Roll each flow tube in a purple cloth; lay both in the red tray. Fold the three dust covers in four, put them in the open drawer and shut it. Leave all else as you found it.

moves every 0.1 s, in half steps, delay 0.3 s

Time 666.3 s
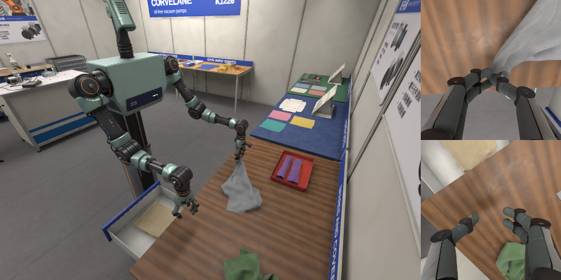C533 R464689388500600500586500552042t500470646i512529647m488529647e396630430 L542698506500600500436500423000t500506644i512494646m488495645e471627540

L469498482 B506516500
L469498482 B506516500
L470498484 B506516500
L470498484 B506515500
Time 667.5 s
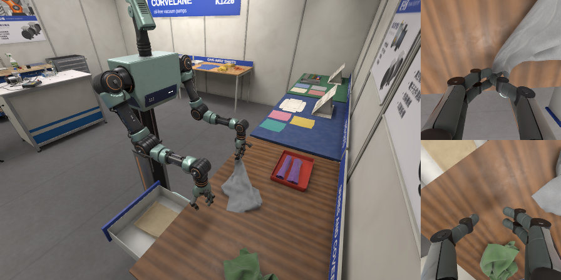C533 R483689400500600500586500552042t500470646i512529647m488529647e415630442 L542698506500600500436500424000t500506644i512494646m488495645e474633548

L475498484 B505514500
L475498484 B505514500
L476498488 B505512499
L476498488 B505512500
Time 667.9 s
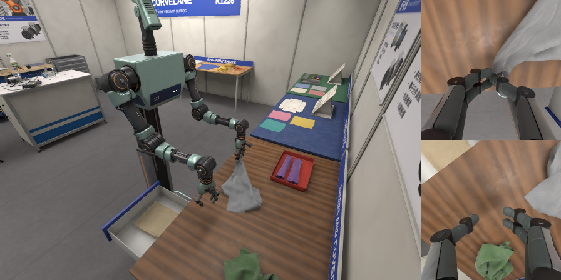C533 R488689404500600500586500552042t500470646i512529647m488529647e420630446 L542698506500600500436500423000t500506644i512494646m488495645e475634550

L477498485 B505512500
L480498486 B505511500
L480498488 B504510500
L481498490 B503509500
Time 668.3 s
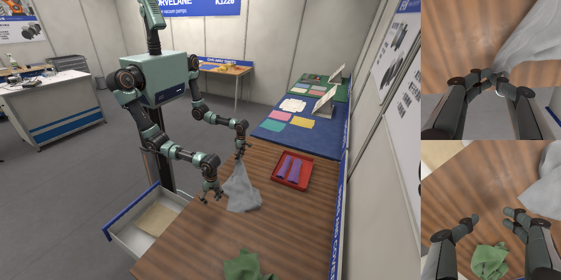C533 R493689407500600500586500552042t500470646i512529647m488529647e425630449 L542698506500600500436500424000t500506644i512494646m488495645e475635551

L481498490 B503509500
L484498491 B503508500
L486498492 B503507500
L489498494 B503506500
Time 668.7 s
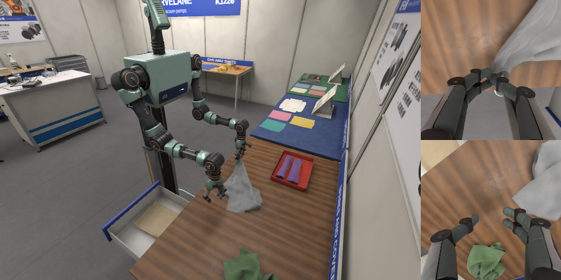C533 R497689410500600500586500552042t500470646i512529647m488529647e429630452 L542698506500600500435500424000t500506644i512494646m488495645e476635551

L489498494 B502505500
L490498495 B502505500
L490498497 B502504500
L493498498 B501503500
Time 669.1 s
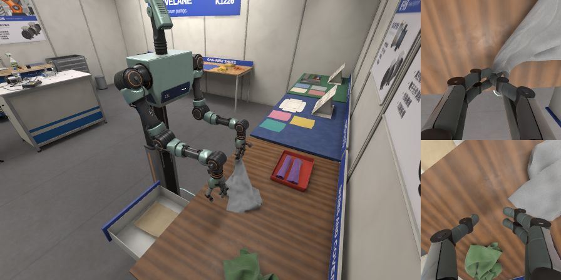C533 R500689412500600500586500552042t500470646i512529647m488529647e432630454 L542698506500600500436500424000t500506644i512494646m488495645e476635551

L496498500
L496498500
hold
hold
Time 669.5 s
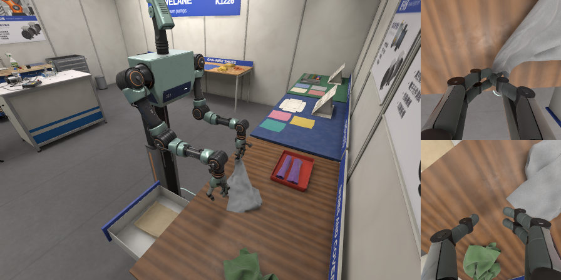C533 R501689412500600500586500552042t500470646i512529647m488529647e434630455 L542698506500600500436500424000t500506644i512494646m488495645e476635552

hold
hold
hold
R498502501
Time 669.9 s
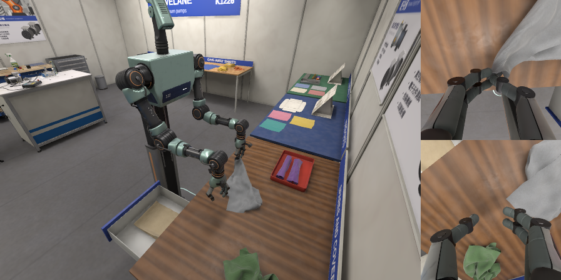C533 R501689412500600500586500552042t500470646i512529647m488529647e434630455 L542698506500600500436500424000t500506644i512494646m488495645e476635552

R498508501e502510499 L498496501e501510497
R498518501e502520499 Le501522497
R499524503e502528499 Le501528497
R499528503e502532499 Le500532496
R498532501e502534499 Le500534496
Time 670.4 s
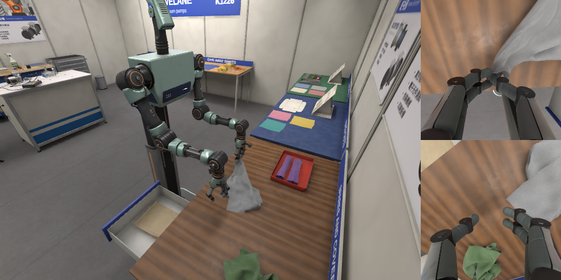C533 R501690412500600500586500552042t500470646i512529647m488529647e434631455 L542698506500600500436500424000t500506644i512494646m488495645e476636552

R496532501e501534497 Le502534495
R498528501e501530497 Le502530495
R498522501e502524499 L499498503e503524497
R498516501e502516499 L499500503e503516497
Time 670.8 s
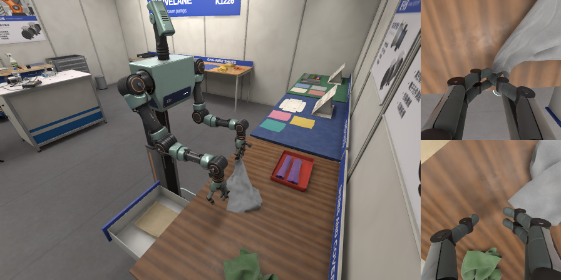C533 R501697412500600500586500552042t500470646i512529647m488529647e434638455 L542698506500600500436500424000t500506644i512494646m488495645e476643551

Re502508499 Le503508497
hold
L498498501
hold
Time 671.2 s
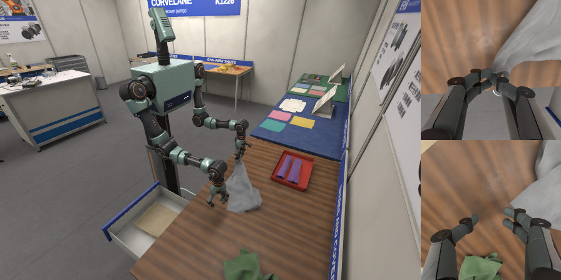C533 R501702412500600500586500552042t500470646i512529647m488529647e434643455 L542698506500600500436500424000t500506644i512494646m488495645e476649551

hold
R520506512500502500500t500501500i500499500m500499500
R541516523500506500500
R551518527500506500500
R551516527500506500500
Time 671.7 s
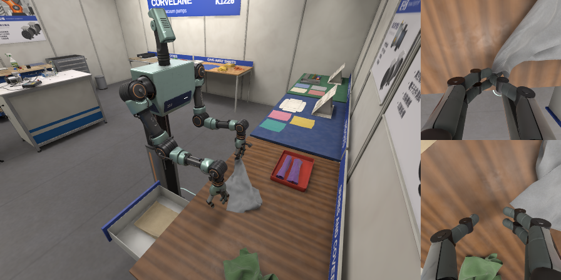C533 R501703413500600500586500551042t500470646i512529647m488529647e434644455 L542698506500600500436500424000t500506644i512494646m488495645e476649550

R549516526500506500500
R547516527499506498500
R548516524499506498500
R544514524
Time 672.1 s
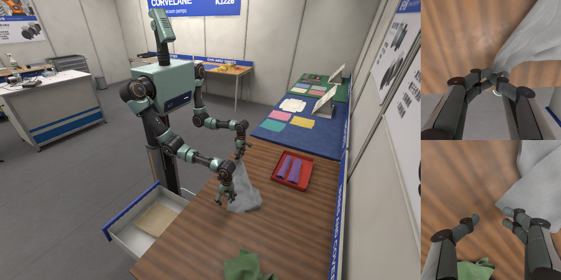C533 R513707418499600500588500547040t500471646i512528647m488528647e442639456 L542698506500600500436500424000t500506644i512494646m488495645e476649550

R527508515500502500500
hold
hold
hold
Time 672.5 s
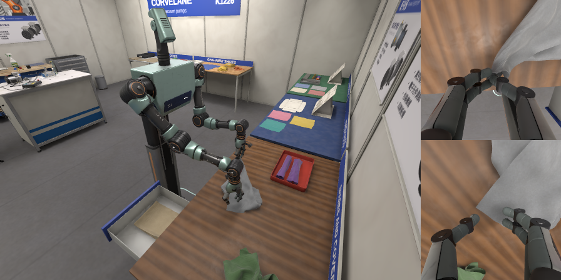C533 R523711424500600500590500544040t500471646i512528647m488528647e452633455 L542698506500600500436500424000t500506644i512494646m488495645e476649550

hold
hold
R497498499
hold
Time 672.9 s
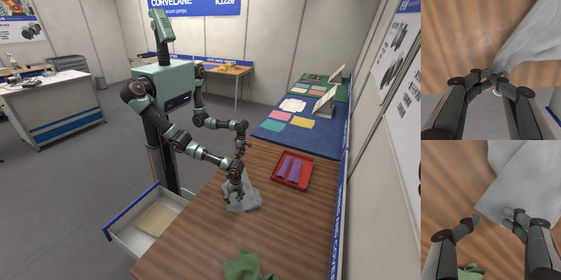C533 R524711423500600500590500544040t500471646i512528647m488528647e453632455 L542698506500600500436500424000t500506644i512494646m488495645e476649550

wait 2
R496500501 L498496501
R498508501e502508499 Le503510497
R498518501e502520499 Le505520496
R498524501e502526499 Le504526494
R498526501e502526499 Le506526493
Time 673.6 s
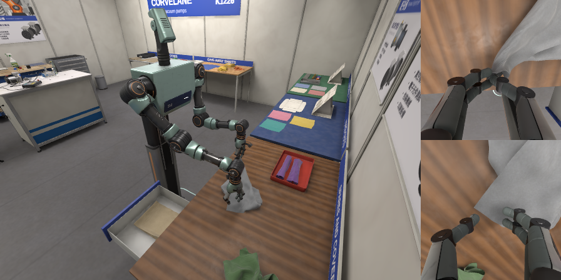C533 R523712423500600500590500544040t500471646i512528647m488528647e453632454 L542698506500600500436500424000t500506644i512494646m488495645e476649550

R498520501e502522499 L498498501e504522494
R498512501e502514499 Le505514496
hold
hold
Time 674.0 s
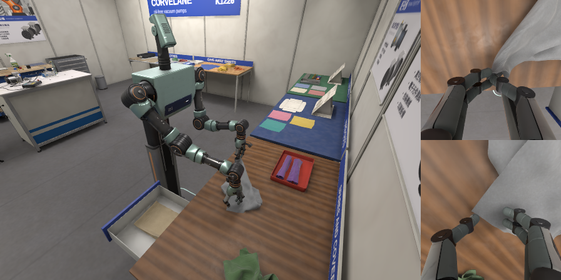C533 R523717423500600500590500544040t500471646i512528647m488528647e453637454 L542698506500600500435500424000t500506644i512494646m488495645e476654550

R497504503
R499510503499502498500
R499512503
R499512503
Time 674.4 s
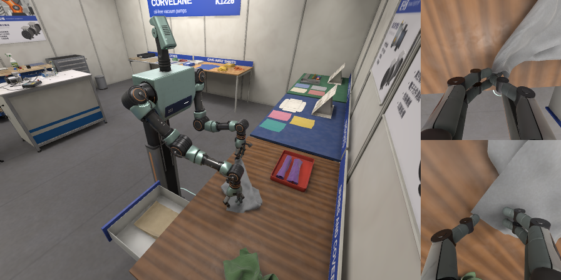C533 R523719423500600500590500544040t500471646i512528647m488528647e453639455 L542698506500600500435500424000t500506644i512494646m488495645e476656549

R498508501
R498506501
R498504501
R498504501
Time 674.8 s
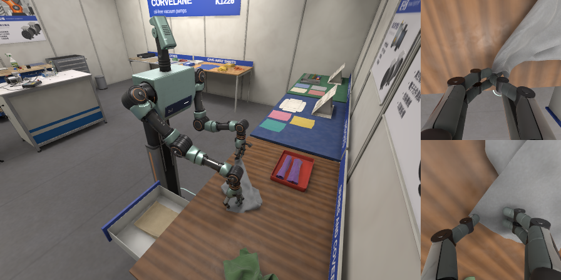C533 R524722424500600500590500543040t500471646i512528647m488528647e453639454 L542698506500600500436500424000t500506644i512494646m488495645e476656549

hold
hold
hold
Rt500505500i500495500m500495500
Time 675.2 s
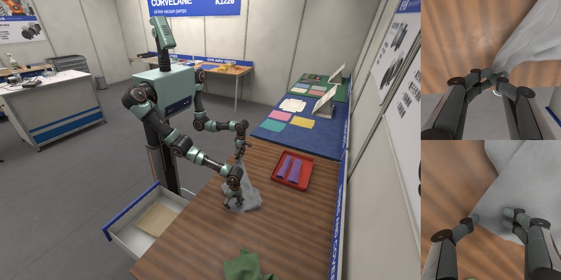C533 R524723424500600500590500543040t500471646i512528647m488528647e454638453 L542698506500600500436500424000t500506644i512494646m488495645e476656549

R499502503
Rt500505500i500494500m500495500
R499502503t500505500i500495500m500494500
R499502503t500505500i500495500m500495500
R500502504t500505500i500495500m500494500
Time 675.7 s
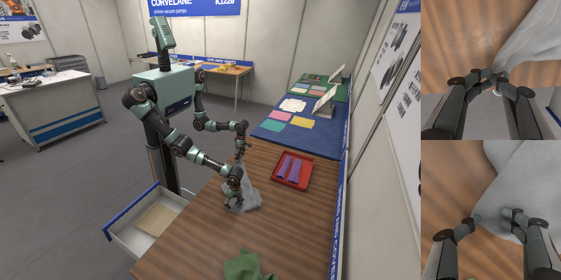C533 R524723424500600500590500543033t500475646i512525647m488524647e454638453 L542698506500600500436500424000t500506644i512494646m488495645e476656549

R500502504501500497500t500505500i500495500m500494500
Rt500505500i500495500m500494500
R497502503t500505500i500494500m500494500
R500504504t500505500i500494500m500494500
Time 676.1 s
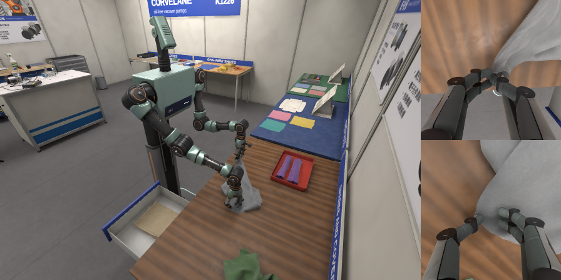C533 R525723424501600500590500543022t500480646i512519647m488518647e455637453 L542698506500600500436500424000t500506644i512494646m488495645e476656549

Rt500505500i500494500m500494500
Rt500505500i500494500m500494500
R499504503502500499500t500505500i500494500m500494500
R499504503t500505500i500494499m500494499
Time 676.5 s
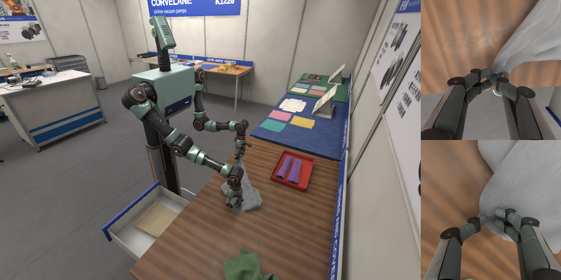C533 R525723424502600500590499543010t500485645i512513647m488512647e455637453 L542698506500600500436500424000t500506644i512494646m488495645e476656549

Rt500505500i500494499m500494499
Rt500505500i500494500m500494500
Rt500504500i500495500m500495500
Rt500504500i500496500
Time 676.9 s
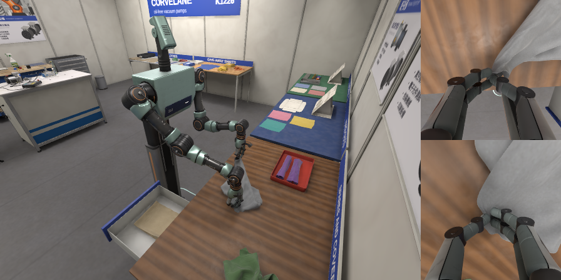C533 R526723424502600501590498543000t500491645i512507647m488506647e455637453 L542698506500600500436500424000t500506644i512494646m488495645e476656549

Rt500505500
Rt500509495i500492496m500492496
Rt500519490i500484492m500484492
Rt500525483i500478487m500479487
Ri500479488m500480488
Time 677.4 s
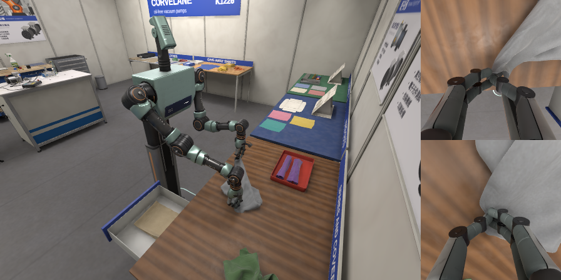C533 R526723424502600500590498543000t500495646i512503647m488502647e455637453 L542698506500600500436500424000t500506644i512494646m488495645e476656549

Rt500523485
hold
R494500502
R494494502
R496490501
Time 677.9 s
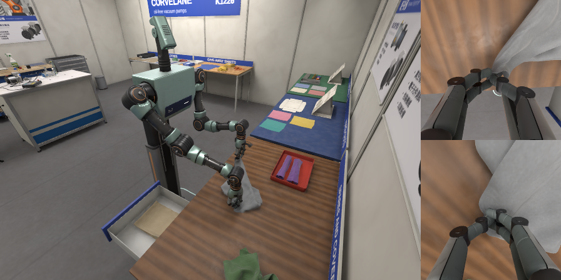C533 R526723424502600501590498543000t500498644i512499646m488499646e455637453 L542698506500600500436500424000t500506644i512494646m488495645e476656549

R496486501i500483490m500482489
R496482501t500521486
R496478500
R497474497
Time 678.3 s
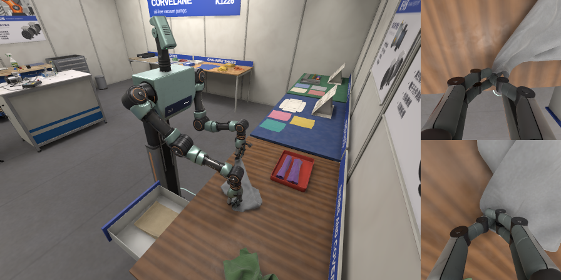C533 R525722424502600501590498543000t500499644i512498645m488498646e455638453 L542698506500600500436500424000t500506644i512494646m488495645e476656549

R495474498
R495472498
R495474498
R497476497
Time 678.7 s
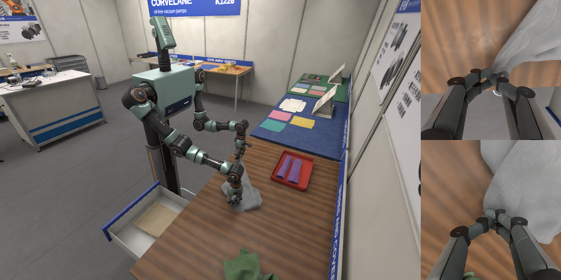C533 R525717424502600501590498543000t500499644i512498645m488498646e453639455 L542698506500600500436500424000t500506644i512494646m488495645e476656549

hold
hold
R498498501
hold
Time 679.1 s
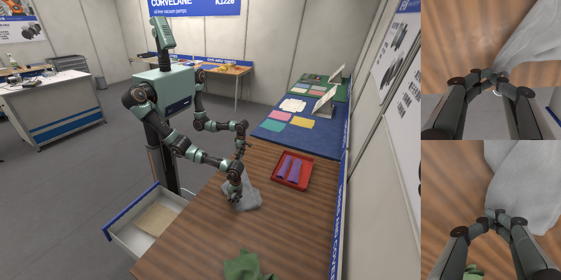C533 R524712423502600501590498543000t500499644i512497645m488498646e452640456 L542698506500600500436500424000t500506644i512494646m488495645e476656549

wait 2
R496492501e500494500 L498492501e502494499
R498478501e500480500 L498480501e502480499
R498464501e502466499 L498464501e504466499
R498452501e502460499 L498452501e503460497
R496450501e500460500 L498450501e503460497
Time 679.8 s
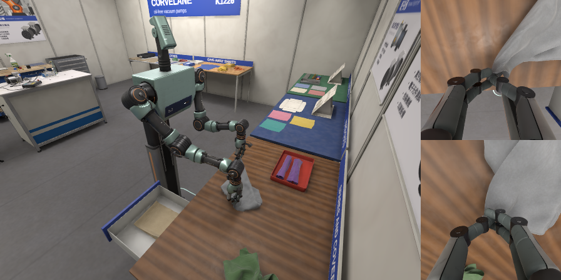C533 R524712423502600501590498543000t500499644i512497645m488498646e452640456 L542698506500600500436500424000t500506644i512494646m488495645e476656549

R496456501e502460499 L498456501e504460499
R498460501e501460497 L498460501e502460499
R498462501e501458497 L498462501e502460499
R498460501e501458497 L498460501e502460499
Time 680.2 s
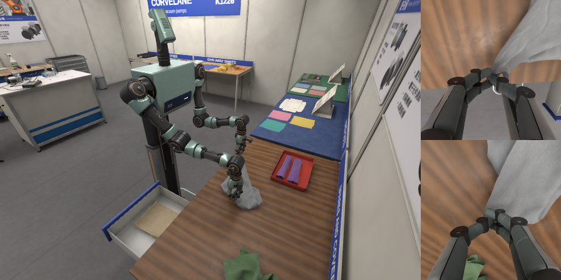C533 R524702423502600501590498543000t500500643i512497645m488498646e452633457 L542688506500600500436500424000t500506644i512494646m488495645e477648549

R498462501e503458497 L496464501e502460499
R498474501e502460495 L496474501e501464502
Re502476495 Le501478502
hold
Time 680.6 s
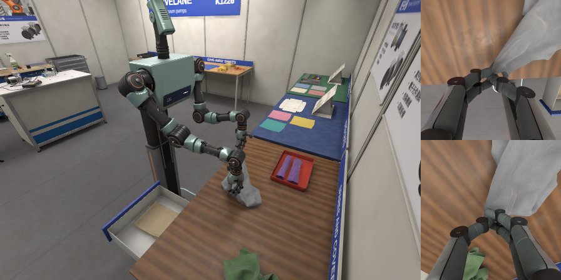C533 R524694423502600501590498543000t500500643i512497645m488498646e452624457 L542680506500600500435500424000t500506644i512494646m488495645e477639549

hold
hold
hold
hold
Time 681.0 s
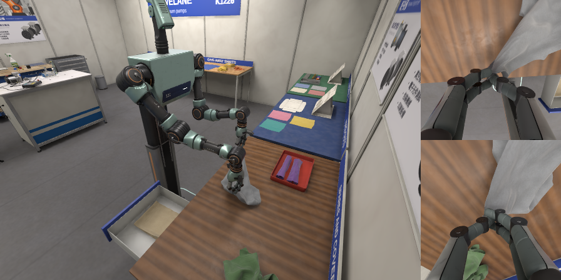C533 R524691423502600501590498543000t500500643i512497645m488498646e452619456 L541677506500600500436500424000t500506644i512494646m488495645e476635549

hold
L498498501
R502492499499500498500 L500494500
R512476493498498494500 L503482497493498498500
R521462488497496493500 L506472493489498498500
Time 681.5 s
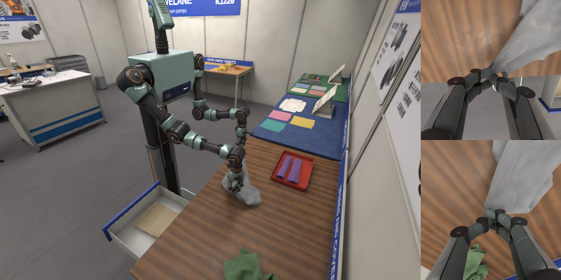C533 R524691423502600501590498543000t500500643i512497645m488498646e452619456 L542677506500600500436500424000t500506644i512494646m488495645e476635549

R523456487499496492500 L508470493489498498500
R525456486498496490500 L510468492489498498500
R524458484496496491500 L508468493489498498500
R524458484496496491500 L506470493489498498500
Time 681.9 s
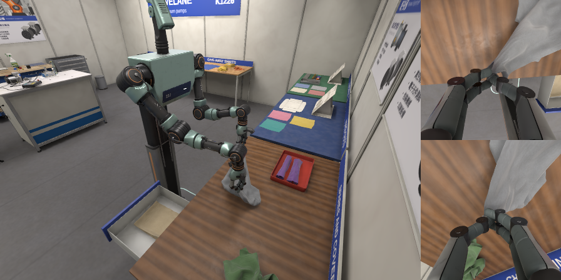C533 R528685421506600500589495545000t500500643i512497645m488498646e453618456 L543673505501600495436496423000t500506644i512494646m488495645e477635550

R524456484498496490500 L506468493489496498500
R522456485498496490500 L508468493489496498500
R522456485497496493500 L508468493489498498500
R524456484497496493500 L508468493489498498500
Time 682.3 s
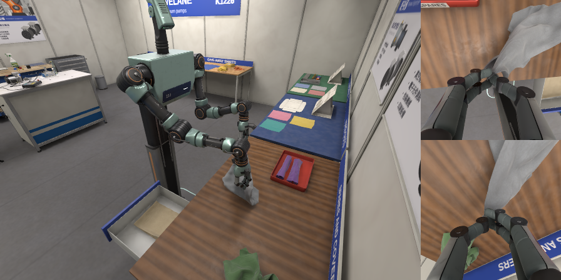C533 R534676418513599498587490548000t500500643i512497645m488498646e454617454 L545667503502599486438490422000t500506644i512494646m488495645e480635552

R525458486498496490500 L508470493489498498500
R525456486498496490500 L508468493489498498500
R525456486496496491500 L507468491489496498500
R522458485496496491500 L507470491489496498500
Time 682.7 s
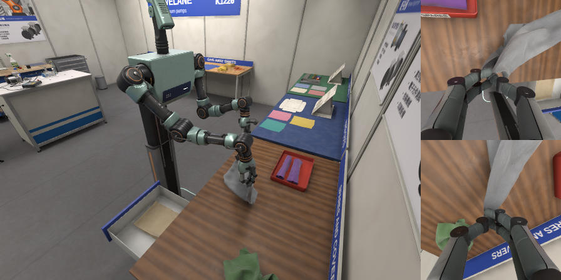C533 R540667414519598497585485551000t500500643i512497645m488498646e457614452 L547660501504597477439485422000t500506644i512494646m488495645e484635555

R523460487498496488500 L509470490489498498500
R523462489497496486500 L510468487489498500500
R525462488497496486500 L509468486489498500500
R525462486497496486500m500483490 L508470486489496500500
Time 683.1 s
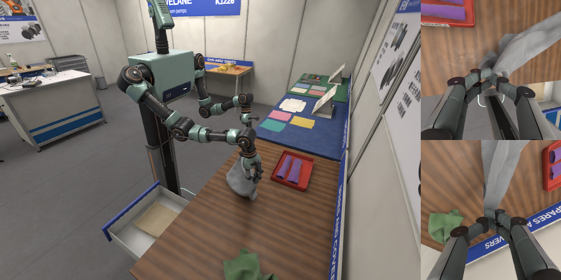C533 R546658411527596495582480554000t500500643i512497645m488498646e459611450 L550654499506595469441479422000t500506644i512494646m488495645e487634557

R523464487495496487500 L509470486491496499500
R523462487495496487500 L509470486491498499500
R523462489497496486500t500495502i500508502m500507502 L508470486489498500500
R523464489497498486500 L509468486489496498500
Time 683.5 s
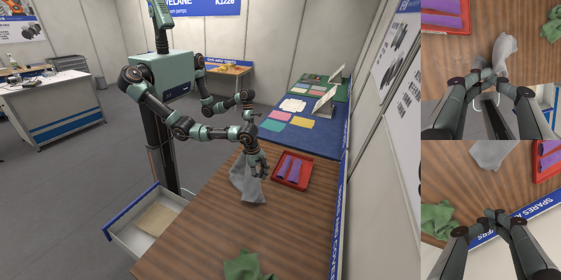C533 R552650408537593494578473557000t500500643i512497645m488497645e461609448 L552647495507592462443473423000t500506644i512494646m488495645e492633558

R523462487497498486500 L509468486489496498500
R525462486497496486500t500498501i500502501m500501500 L508470486491498499500
R523464487495496487500t500499500i500501500m500500499 L508470486491498499500
R523464489495496487500t500497501i500502501m500501500 L509470486489498500500
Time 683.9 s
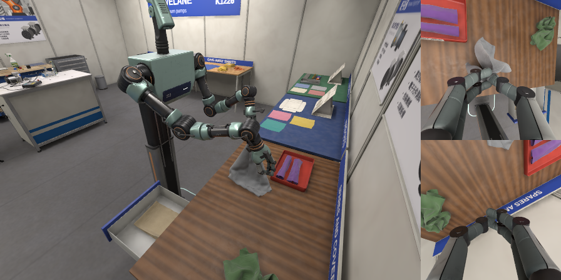C533 R559642405546589492573467559000t500499643i512500645m488501646e462607446 L555640492509589455444467424000t500506644i512494646m488495645e496632558

R523464489497496486500t500495501i500504501m500503501 L510470487489498500500
R520468490498498488500 L508472488491496499500
R509480495
R499492498499500498500t500497501 L497494499
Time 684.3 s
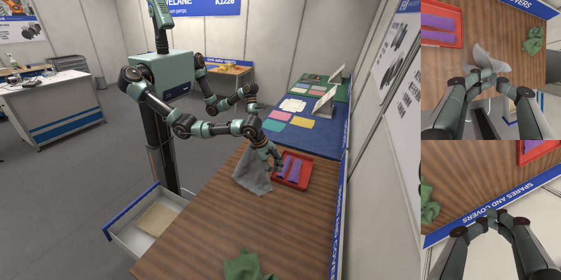C533 R565635402555583491568462563000t500499643i512500645m488501645e463604444 L558634488510585449445462426000t500506644i512494646m488495645e499630558

hold
R496498501t500496501m500503501
Ri500505502
Rt500495501m500504501
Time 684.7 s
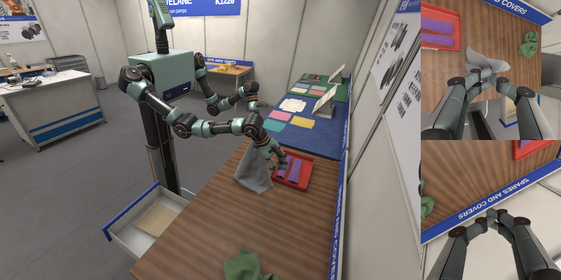C533 R567631400558581491566460564000t500499642i512500645m488501645e464602442 L558632487510584447446460426000t500506644i512494646m488495645e501630557

Ri500506502 L499498503
R497498503t500495501
Rt500495501
Ri500507502m500505502
